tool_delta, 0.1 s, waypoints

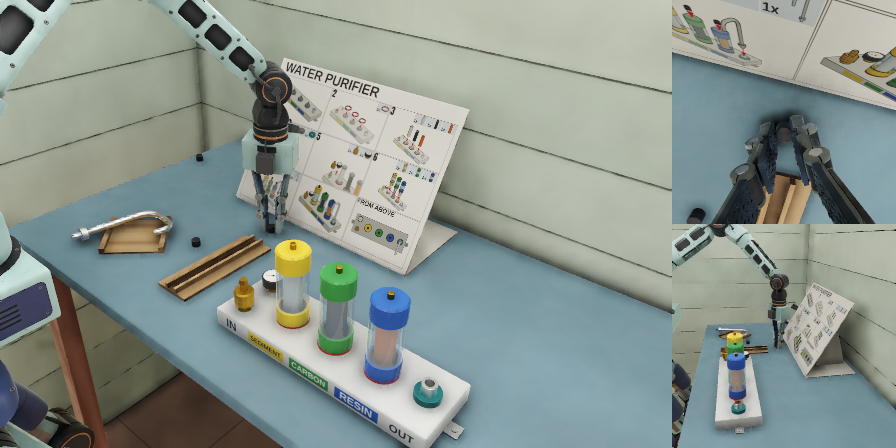R -102 607 997, 0 100 0, 99 0 -15, 16. Base. Camera 1471, 2 52 85, 100 -4 0

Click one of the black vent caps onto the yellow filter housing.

R500500485500500500492 B500500500
